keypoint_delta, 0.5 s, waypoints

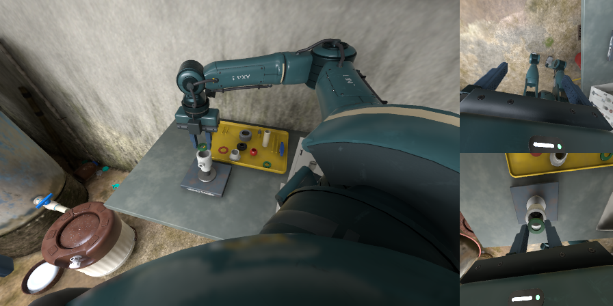R -86 377 400, 0 100 0, 99 0 -14, 33. L -315 242 6, 0 100 0, 71 0 71, 110. Base. Head -45 46. Camera 1338, 0 72 69, 100 0 0

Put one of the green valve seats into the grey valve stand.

R499530503534500494469499503 B500500500
